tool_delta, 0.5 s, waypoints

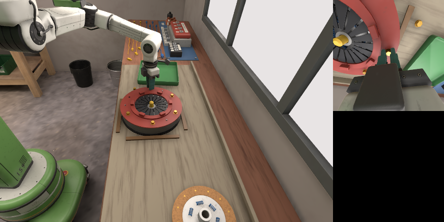R -51 583 819, 0 100 0, -53 0 85, 14. Base. Camera 696, 4 68 73, 100 -6 0

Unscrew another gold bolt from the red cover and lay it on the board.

R500500499500500460494 B500500500
